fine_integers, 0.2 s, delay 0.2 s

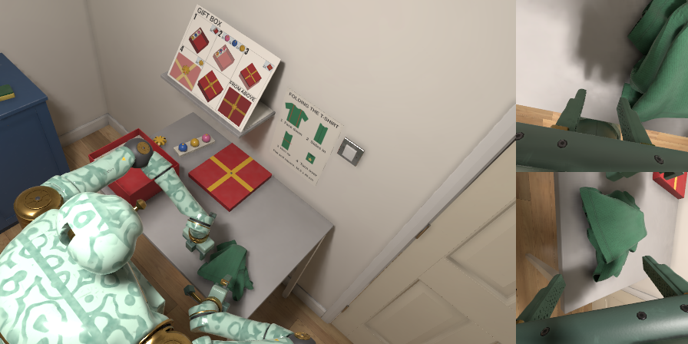R 355 -134 875, 63 23 -74, 70 25 67, 110. L 410 48 836, 0 0 -100, 3 -100 0, 45. Base. Camera -41 -393 2097, 55 34 -77, 67 -72 16
35468,-13414,87549,14930,21257,8193,11000,41039,4805,83575,-31389,-399,65,4501,0,0,0

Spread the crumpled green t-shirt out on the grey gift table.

35465,-13401,87554,14928,21257,8197,11000,41180,2557,81197,-31403,-398,27,4501,0,-5,1
